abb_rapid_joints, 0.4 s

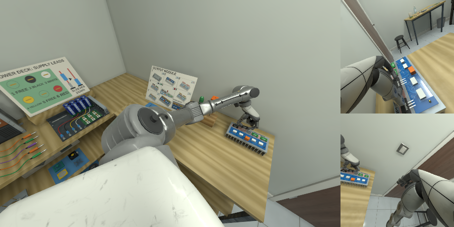R joints 95 49 -59 109 -109 96 -104, 561 -47 405, 0 0 -100, 100 0 0, 104, tips 9 -10 133, 25 112 135, 7 113 135, -11 113 131. L joints 46 32 -16 67 74 -85 -43, 727 260 82, -14 -9 -99, -45 89 -2, 17, tips 16 -27 123, 18 -72 123, 7 -49 68, -11 -47 60. Torso joints 759. Base. Head 63 45. Camera 95 74 661, 32 63 -70, 89 -46 0
T_ROB_R: MoveAbsJ [94.6,49.2,-58.7,108.7,-108.5,96.5,-103.6], vmax, fine, tool0;
T_ROB_R: g_MoveTo 103.7;
T_ROB_R: Set_thumb [8.8,-9.9,133.1];
T_ROB_R: Set_index [24.9,112.2,134.9];
T_ROB_R: Set_middle [6.5,112.7,135.3];
T_ROB_R: Set_ring [-11.4,113.1,131.4];
T_ROB_L: MoveAbsJ [45.5,31.8,-15.8,67.3,74.0,-84.8,-43.0], vmax, fine, tool0;
T_ROB_L: g_MoveTo 17.4;
T_ROB_L: Set_thumb [15.8,-27.0,122.6];
T_ROB_L: Set_index [17.7,-72.3,122.6];
T_ROB_L: Set_middle [6.9,-48.9,67.7];
T_ROB_L: Set_ring [-11.1,-46.9,60.1];
Set_torso [759.4];
Set_base [0.0,0.0,0.0];
Set_head [62.9,44.6];

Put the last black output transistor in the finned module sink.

T_ROB_R: MoveAbsJ [94.6,49.3,-58.6,108.7,-108.4,96.4,-103.6], vmax, fine, tool0;
T_ROB_L: MoveAbsJ [46.8,30.9,-16.4,62.6,74.1,-83.5,-47.1], vmax, fine, tool0;
T_ROB_L: g_MoveTo 2.5;
T_ROB_L: Set_thumb [15.8,-37.4,119.6];
T_ROB_L: Set_index [18.6,-64.3,120.1];
T_ROB_L: Set_middle [6.9,-48.5,68.1];
T_ROB_L: Set_ring [-11.0,-47.0,60.1];
